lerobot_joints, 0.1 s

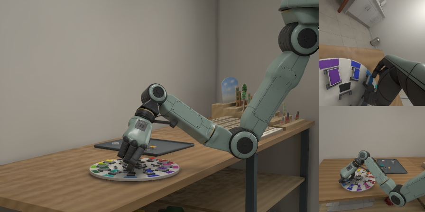R joints -43 24 101 32 -95 -75, 444 483 31, 33 20 -92, -53 85 0, 13, tips 23 34 129, 24 77 131, 8 54 76, -13 51 67. Torso joints 544. Base. Camera -444 1566 364, 58 -81 -10, -82 -58 0
{"j1.pos": -42.9, "j2.pos": 24.5, "j3.pos": 101.0, "j4.pos": 32.2, "j5.pos": -95.2, "j6.pos": -74.8, "grip.pos": 11, "thumb_x.pos": 22.6, "thumb_y.pos": 33.8, "thumb_z.pos": 128.9, "index_x.pos": 23.7, "index_y.pos": 77.1, "index_z.pos": 130.9, "middle_x.pos": 8.3, "middle_y.pos": 54.1, "middle_z.pos": 75.7, "ring_x.pos": -13.3, "ring_y.pos": 51.3, "ring_z.pos": 67.0, "t1.pos": 543.7, "forward.pos": 0.0, "left.pos": 0.0, "turn_left.pos": 0.0}

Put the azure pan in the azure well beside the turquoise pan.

{"j1.pos": -42.9, "j2.pos": 24.2, "j3.pos": 101.1, "j4.pos": 32.1, "j5.pos": -95.0, "j6.pos": -74.6, "grip.pos": 0, "thumb_x.pos": 22.9, "thumb_y.pos": 38.4, "thumb_z.pos": 126.2, "index_x.pos": 24.1, "index_y.pos": 71.2, "index_z.pos": 128.2, "middle_x.pos": 8.3, "middle_y.pos": 53.6, "middle_z.pos": 76.0, "ring_x.pos": -13.3, "ring_y.pos": 51.3, "ring_z.pos": 66.9, "t1.pos": 543.7, "forward.pos": 0.0, "left.pos": 0.0, "turn_left.pos": 0.0}
